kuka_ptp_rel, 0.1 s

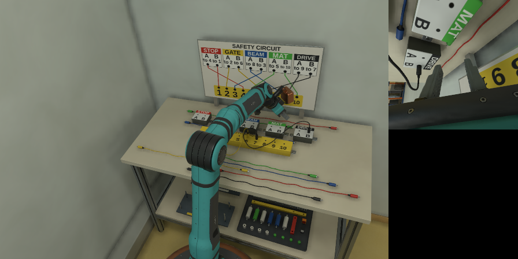R joints 6 9 99 -32 49 58, 822 -169 109, 39 -44 -81, 74 67 -1, 40. Base. Camera -440 -353 1150, 66 38 -66, 39 -91 -14

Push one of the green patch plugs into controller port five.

PTP_REL {A1 -0.05, A2 0.18, A3 0.48, A4 -0.63, A5 -0.48, A6 0.61}
